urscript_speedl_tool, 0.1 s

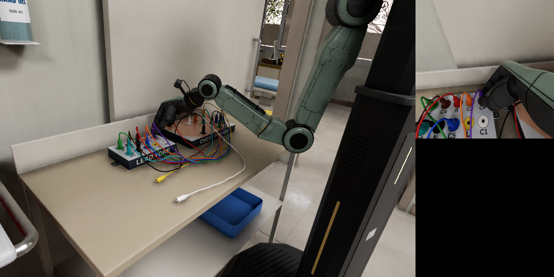R -161 355 870, -49 81 -32, -48 6 88, 0, tips 18 43 149, 21 69 151, 8 54 77, -13 52 68. Base. Camera 424, 4 40 92, 100 -9 0

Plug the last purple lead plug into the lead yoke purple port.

speedl(in_tool([0.000, 0.000, 0.000, 0.00, 0.00, 0.00]), a=5)
rq_move(255)
set_thumb([0.000, 0.000, 0.000])
set_index([0.000, 0.000, 0.000])
set_middle([0.000, -0.001, -0.010])
set_ring([0.000, 0.000, 0.000])
set_base([0.000, 0.000, 0.00])
